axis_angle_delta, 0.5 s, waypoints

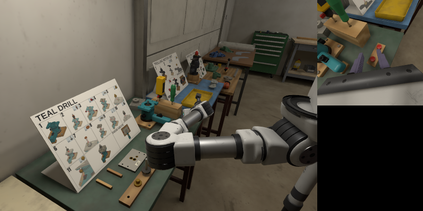R 653 -327 62, 51 -60 -62, -76 -64 0, 38. Base. Camera 379 543 593, 41 -78 -47, -87 -49 5

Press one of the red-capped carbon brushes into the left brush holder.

position: -0.1 -0.2 -2.8; rotation: -0.10 0.70 -0.71 0.7
base: 0.0 0.0 0.0
